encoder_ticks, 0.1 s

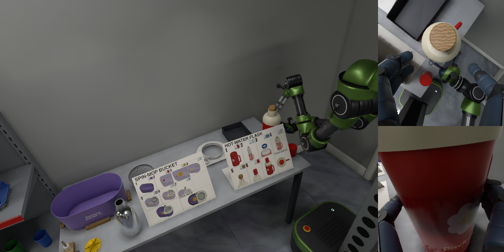R joints -9 16 51 91 -77 -19, 618 62 117, 68 72 -9, 73 -69 0, 108, tips 0 -63 146, 12 62 147, -12 62 147. L joints -19 20 118 17 -97 133, 576 48 335, 32 14 -94, 39 -92 0, 87, tips 0 53 146, 12 -51 147, -12 -51 146. Torso joints 633. Base. Camera -332 1090 1205, 74 -31 -60, -47 -87 -14
1940,2230,2634,3083,1177,1832,108,0,-63,146,12,62,147,-12,62,147,1827,2274,3395,2240,949,3566,87,0,53,146,12,-51,147,-12,-51,146,633,0,0,2048

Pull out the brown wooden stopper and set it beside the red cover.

1941,2231,2625,3081,1178,1829,93,0,-23,145,12,30,148,-12,30,148,1852,2327,3360,2253,928,3568,88,0,54,146,12,-52,147,-12,-52,146,632,0,0,2048
